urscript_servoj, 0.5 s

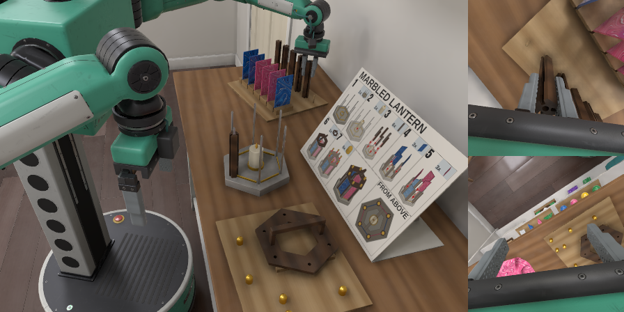R joints 153 80 -129 123 -70 104 -138, 400 -417 323, 0 0 -100, 0 100 0, 110. L joints 87 61 -93 83 -91 84 -79, 633 467 107, 0 0 -100, -98 21 0, 22. Torso joints 607. Base. Camera 599 -825 740, -14 77 -63, 98 18 1
servoj([2.6622, 1.4031, -2.2487, 2.1508, -1.2137, 1.8188, -2.4082]) # right
rq_move(0) # right
servoj([1.5214, 1.0613, -1.6270, 1.4549, -1.5860, 1.4671, -1.3858]) # left
rq_move(205) # left
set_torso([0.607])
set_base([0.000, 0.000, 0.0000])

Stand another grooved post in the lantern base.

servoj([2.6625, 1.4040, -2.2486, 2.1512, -1.2141, 1.8194, -2.4083]) # right
servoj([1.5692, 1.0662, -1.6015, 1.4699, -1.5710, 1.5363, -1.3774]) # left
rq_move(255) # left
set_base([0.000, 0.000, -0.0005])
